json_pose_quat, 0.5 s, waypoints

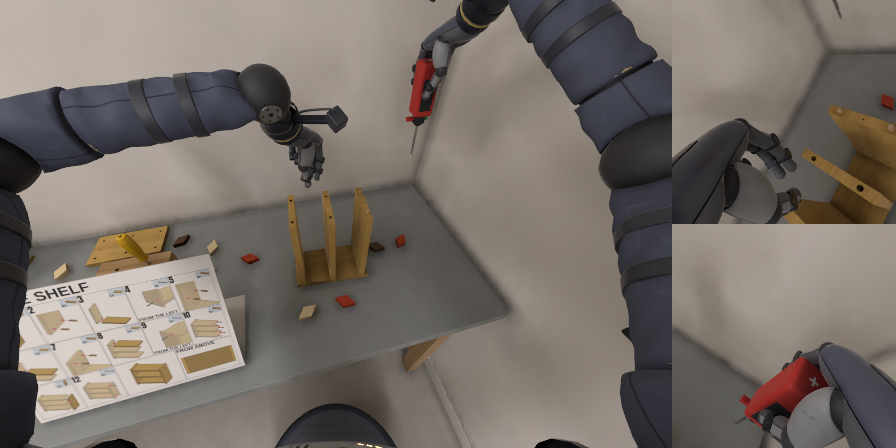R 704 -198 482, 0 0 -100, 97 25 0, 34, tips 25 29 122, 23 79 125, 4 78 125, -12 65 120, -27 73 109. L 572 56 346, -6 2 -100, -95 31 6, 16, tips 15 -32 124, 24 -62 125, 6 -62 125, -10 -41 66, -21 -39 60. Base. Head 0 47. Camera 132 0 669, 68 0 -73, 0 -100 0
{"right": {"position": [0.704, -0.198, 0.482], "rotation": [0.001, -0.614, -0.790, -0.002], "gripper": 0.034, "thumb": [0.025, 0.029, 0.122], "index": [0.023, 0.079, 0.125], "middle": [0.004, 0.078, 0.125], "ring": [-0.012, 0.065, 0.120], "little": [-0.027, 0.073, 0.109]}, "left": {"position": [0.572, 0.056, 0.346], "rotation": [0.018, 0.586, -0.810, -0.025], "gripper": 0.016, "thumb": [0.015, -0.032, 0.124], "index": [0.024, -0.062, 0.125], "middle": [0.006, -0.062, 0.125], "ring": [-0.010, -0.041, 0.066], "little": [-0.021, -0.039, 0.060]}, "base": [0.000, 0.000, 0.000], "head": [0.000, 0.821]}

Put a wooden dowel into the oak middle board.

{"right": {"position": [0.701, -0.199, 0.485], "rotation": [0.000, -0.614, -0.789, -0.002], "gripper": 0.019, "thumb": [0.026, 0.075, 0.094], "index": [0.020, 0.042, 0.114], "middle": [0.005, 0.066, 0.122]}, "left": {"position": [0.572, 0.186, 0.356], "rotation": [0.005, 0.569, -0.823, -0.011], "gripper": 0.015, "thumb": [0.015, -0.031, 0.124], "middle": [0.006, -0.063, 0.125], "little": [-0.021, -0.039, 0.059]}}
